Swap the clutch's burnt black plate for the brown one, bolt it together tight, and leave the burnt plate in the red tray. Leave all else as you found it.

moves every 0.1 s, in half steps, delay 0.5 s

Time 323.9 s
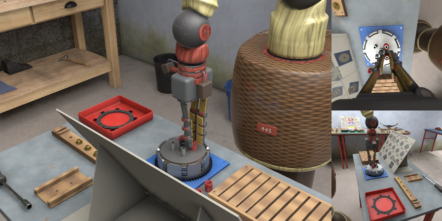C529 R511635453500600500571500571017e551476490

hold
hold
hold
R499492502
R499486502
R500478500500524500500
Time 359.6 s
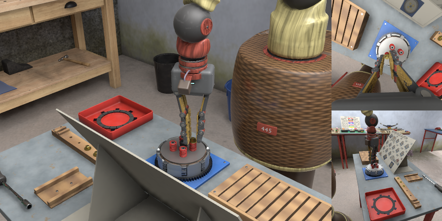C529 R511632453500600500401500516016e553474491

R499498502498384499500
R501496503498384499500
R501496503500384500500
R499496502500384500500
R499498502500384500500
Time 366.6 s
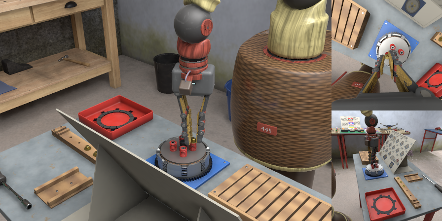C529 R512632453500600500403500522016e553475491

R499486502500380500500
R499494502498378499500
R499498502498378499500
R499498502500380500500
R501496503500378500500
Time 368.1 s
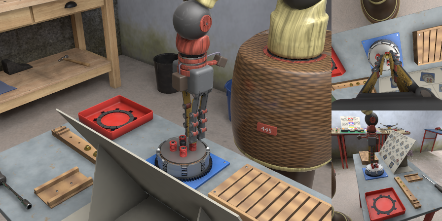C529 R511630453500600500565500424016e554474492

R501498503498378499500
R500496500500378500500
R502496501500378500500
R502498501500380500500
R501502503500380500500
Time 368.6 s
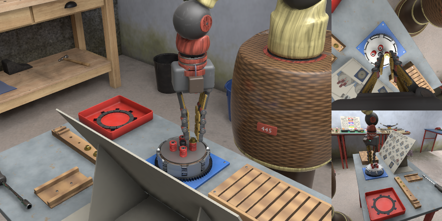C529 R511630453500600500597500523016e554474492

R501512503498378499500
R501512503498404499500
R501506503500450500500
hold
hold
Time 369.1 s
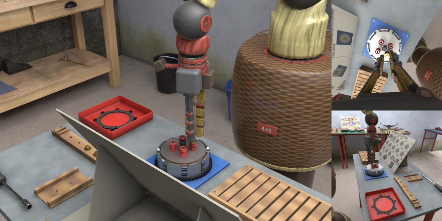C529 R511630453500600500525500597016e554474492

hold
hold
R501500503500500500492
R501500503500500500492
R502500501500500500492
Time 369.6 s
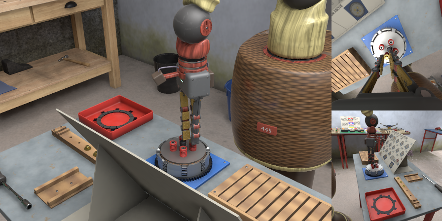C529 R511632453500600500470500596016e553475491

hold
hold
R501498503500502500489
hold
R501498503500500500500
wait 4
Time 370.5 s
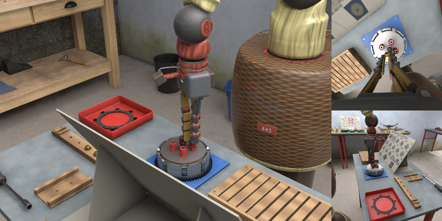C529 R511633453500600500471500596008e553475491

R499498502500526500500
R499498502500574500500
R499498502500610500500
R499498502500622500500
R499498502500624500500
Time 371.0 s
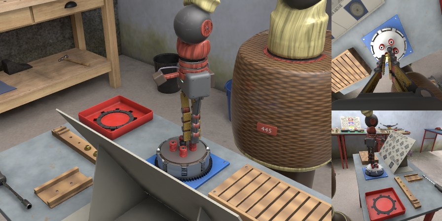C529 R511633453500600500471500596007e553475491

R499498502500624500500
R499498504502624501500
R499498504502624501500
R501498504500624500500
R501498504500624500500
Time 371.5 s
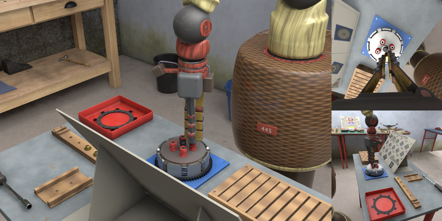C529 R511633453500600500536500593006e552475491

R501498503502624501500
R501498503502624501500
R501498503502624501500
R501498503500624500500
R501498503500624500500
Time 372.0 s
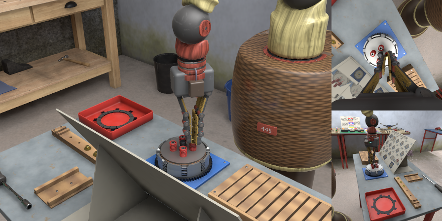C529 R511633453500600500600500509006e552475491

R503498503499624502500
R503498503502624501500
R501498503502624501500
R502498501502626501500
R502498501500626500500
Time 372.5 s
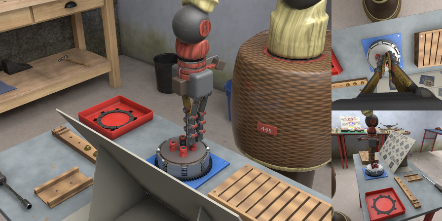C529 R511633453500600500552500415006e552475491

R502498501500624500500
R502498501500624500500
R502498501502624501500
R502498501502624501500
R499498502502598501500
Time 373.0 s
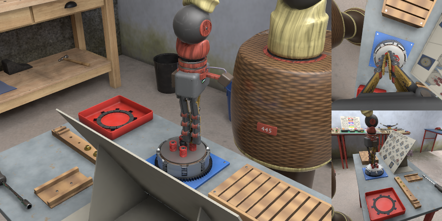C529 R511633453500600500446500416006e552475491

R501498503500550500500
hold
hold
R501498503500500500511
hold
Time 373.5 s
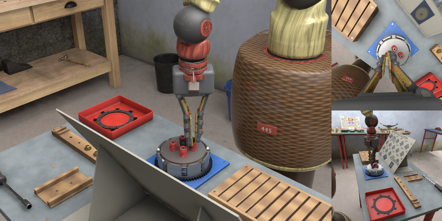C529 R512633453500600500401500511006e552475491

hold
hold
hold
hold
R499496502
R497480501
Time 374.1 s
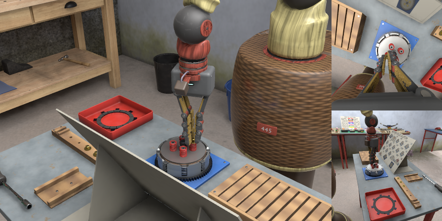C529 R512633453500600500406500533006e552475491

R491466503500494500500
R460470512500462500500
R428488521500428500500
R403502525500412500500
R395508527500408500500
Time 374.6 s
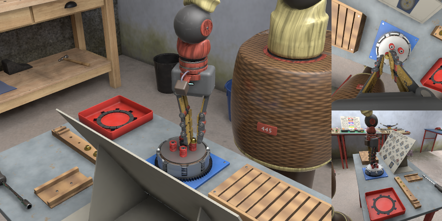C529 R512633453500600500406500533017e553475491

R395508527500406500500
R396506527499406502500
R398504528499406502500
R398506528499406502500
R397506525499406502500
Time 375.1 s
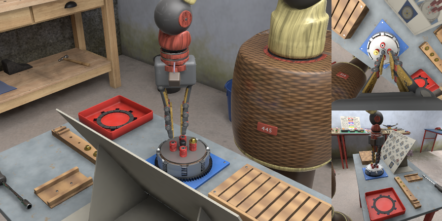C529 R499629456500600500400500491017e548475494

R397506525499406502500
R399506526499406502500
R403508525499406502500
R422514521499406502500
R443522515499406502500
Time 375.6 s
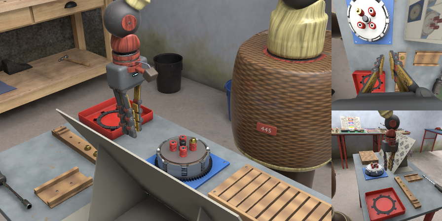C529 R471631463501600500440500420017e532483496

R468536508499408502500
R489542503499414502500
R502542501499444502500
R503534499
R502524501499496502500
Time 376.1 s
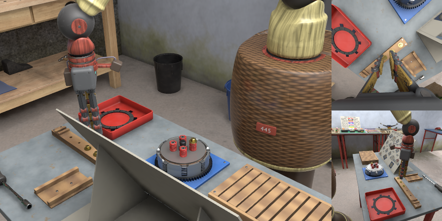C529 R445634469501600500520500402017e517494498

R504518501
R504508501
hold
hold
R504502499500500500483
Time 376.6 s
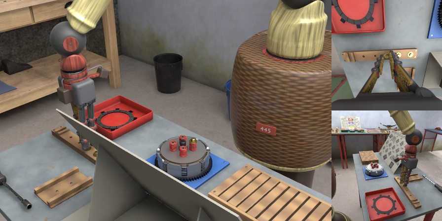C529 R440645470501600500570500429017e510502497

hold
hold
hold
hold
hold
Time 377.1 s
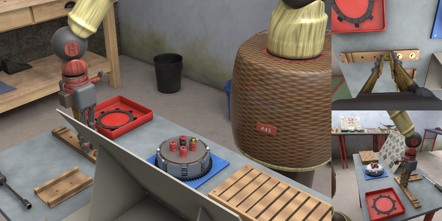C529 R440647470500600500570500429017e510503497

hold
R504500499
R504494499
R504482499
R502466501
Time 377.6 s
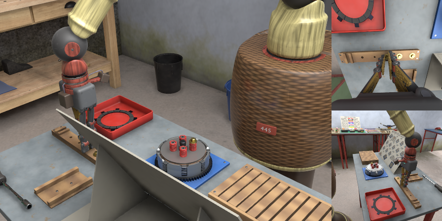C529 R440647470500600500571500429008e510503497

R502454501
R506440500499478502500
R515426499500436500500
R538428493500404500500
R571450488500394500500
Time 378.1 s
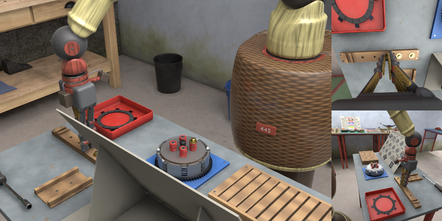C529 R440646470500600500571500429006e510503497

R598472484500392500500
R609480481501392498500
R609482481501392498500
R607484482501392498500
R607484482499392497500
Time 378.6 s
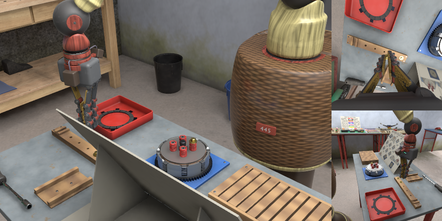C529 R445631469500600500595500470006e517492499

R607484482499392497500
R609484483501392498500
R607484482501392498500
R598486484499392497500
R582490487499392497500
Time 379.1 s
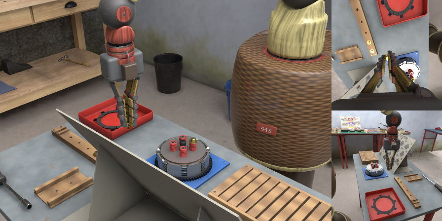C529 R473626464499600500578501562006e534480498

R559502494499416497500
R532518498501456498500
R513526500
R503528499
R500522500
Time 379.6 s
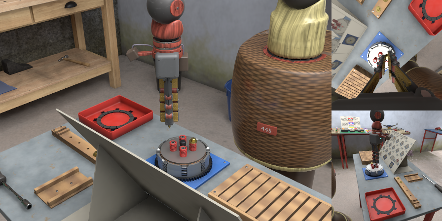C529 R499623460499600500493500600006e550472498

R501512503
R501502503
hold
R503498503
hold
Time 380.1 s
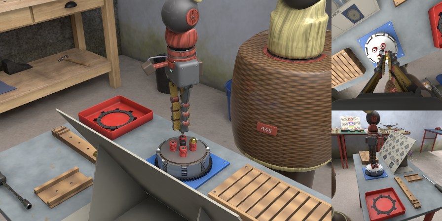C529 R505629459500600501464499593006e552473496

R503498503
R499498504
R497498503
R498498499
R499498497
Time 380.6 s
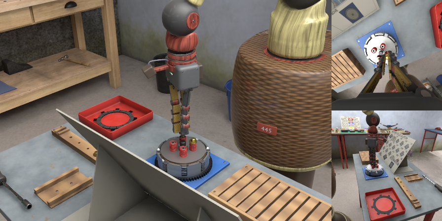C529 R505630459500600500465500594006e551474495

R501498496
R503498497
R504498499
R504500501
R503502503
R501504503
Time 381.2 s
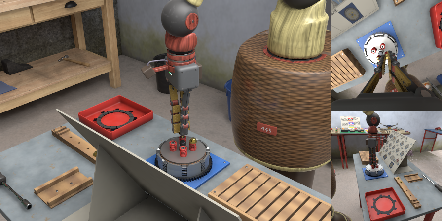C529 R505630459500600501465499594006e551474495

hold
hold
hold
hold
hold
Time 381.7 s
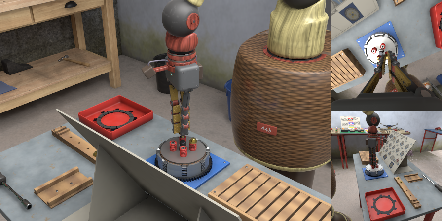C529 R505630459500600501465499594006e551474495

hold
R501496503
Re485498493
hold
R501498503
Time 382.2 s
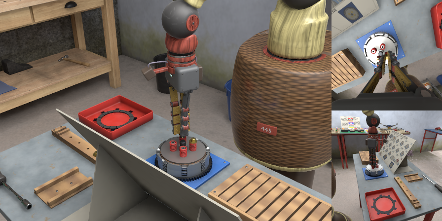C529 R505631459500600500465500594006e550474495

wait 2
R501500503
R501504503
R499506502
R499506502500508500500
R500502500500550500500
R500502500500594500500
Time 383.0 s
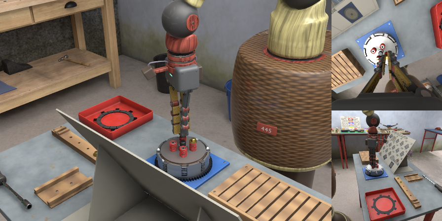C529 R505631459500600500465500594006e550474494

R499502502500618500500
R499502502500624500500
R499502502501626503500
R499502502502626501500
R499502502500626500500
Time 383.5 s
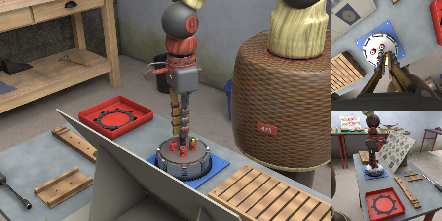C529 R505632459500600500477500597006e549475494

R499502502500626500500
R501502503501626503500
R501502503501626503500
R501502503500626500500
R501502503500626500500
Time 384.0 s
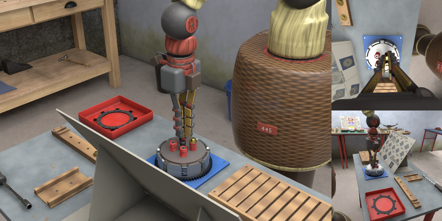C529 R505632459500600500575500566006e549475494

R501502503500626500500
R503502503502626501500
R503502503502626501500
R503502503501624503500
R504502501499624502500
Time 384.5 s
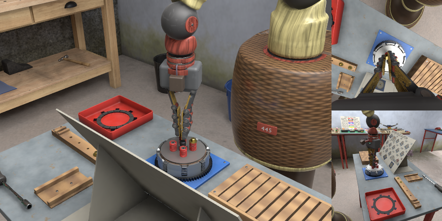C529 R505632460500600500592500461006e549475494

R502502501500626500500
R502502501500626500500
R502502501500626500500
R502502501501626503500
R502502501502626501500
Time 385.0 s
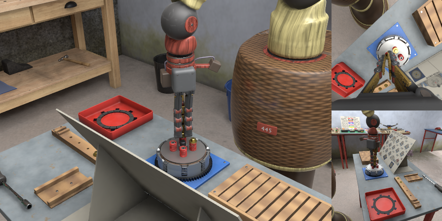C529 R505632460500600500506500400006e549475494

R502502501502626501500
R502502501500618500500
R502502501499576502500
R502502501500530500500
hold
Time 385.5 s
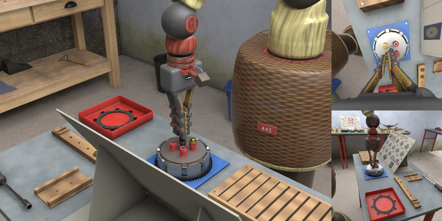C529 R505632460500600500413500451006e549475494

hold
R501502503500500500510
hold
hold
hold
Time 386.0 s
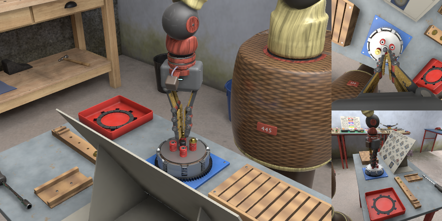C529 R505633459500600500404500526006e549475494

hold
hold
hold
hold
R501500503500492500500
R501490503500452500500
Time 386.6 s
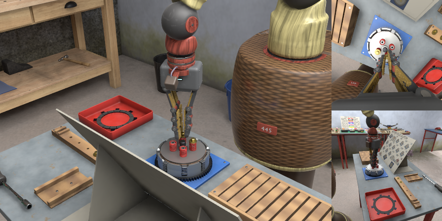C529 R505632459500600500404500526009e549475494

R501482503500408500500
R501482503498384499500
R501490503498380499500
R501496503498378499500
R499498502500378500500
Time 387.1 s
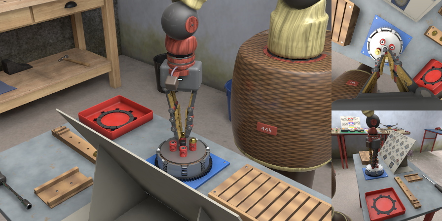C529 R505632459500600500402500521015e549475494

R499498502500378500500
R501498503500378500500
R501496503498378499500
R501496503498378499500
R499496502500378500500
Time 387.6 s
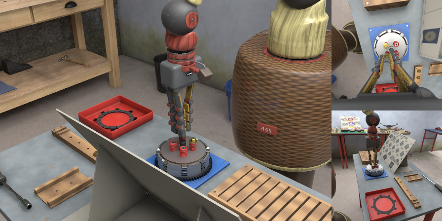C529 R505630460500600500432500427016e550473495

R500498500500378500500
R500498500500380500500
R500498500500380500500
R502496501498378499500
R502496501498378499500
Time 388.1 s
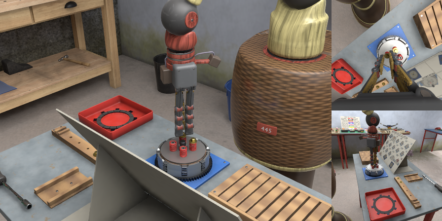C529 R505630460500600500534500406016e551473496

R501498503500378500500
R502498501500378500500
R502498501500378500500
R502496501498378499500
R502496501498378499500
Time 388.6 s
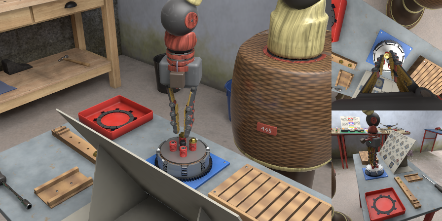C529 R505630459500600500599500486016e550473495

R502498501500380500500
R501506503500380500500
R501514503500386500500
R501512503498426499500
hold
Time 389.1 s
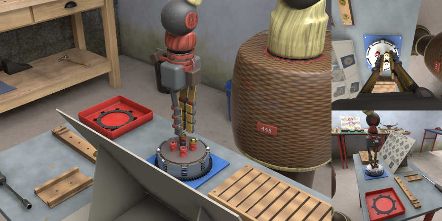C529 R505630459500600500558500582016e550474495

R503500503500496500500
hold
hold
R502500501500502500492
R502500501500502500492
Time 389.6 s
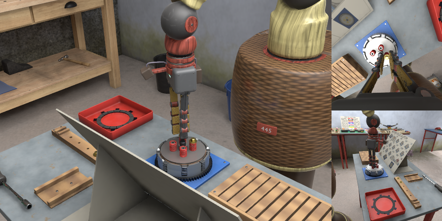C529 R505632459500600500475500597016e549475494

R503500503500502500492
hold
hold
R503498503500500500488
R501498503
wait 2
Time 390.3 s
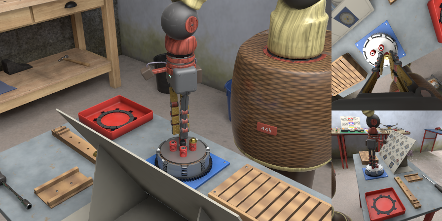C529 R505632459500600500475500597015e549475494

hold
hold
hold
R501498503500508500500
R501498503500550500500
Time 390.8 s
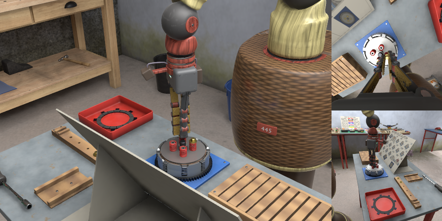C529 R505632459500600500474500597007e549475494

R499498502500596500500
R499498502500620500500
R499498502502624501500
R499498502502624501500
R499498502500624500500
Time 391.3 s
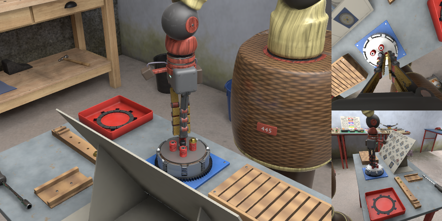C529 R505633459500600500480500598006e549475494

R501498503500624500500
R501498503502624501500
R501498503502624501500
R501498503500624500500
R501498503500624500500
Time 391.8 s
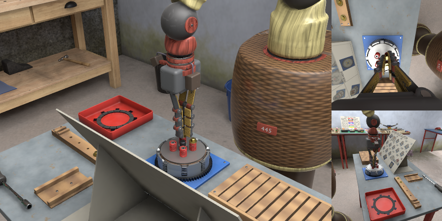C529 R505633459500600500576500565006e549475494

R501498503500624500500
R501498503502624501500
R503498503502624501500
R503498503502624501500
R503498503500624500500
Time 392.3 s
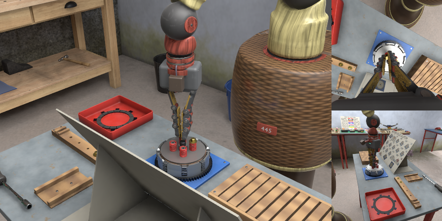C529 R505633460500600500592500461006e549475494

R502498501500624500500
R502498501502624501500
R502498501502624501500
R502498501500626500500
R502498501499626502500
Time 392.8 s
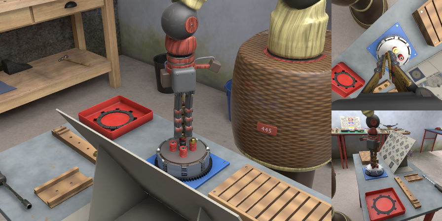C529 R505633460500600500506500400006e549475494

R502498501502624501500
R502498501502624501500
R502498501502616501500
R502498501500574500500
R501498503500530500500
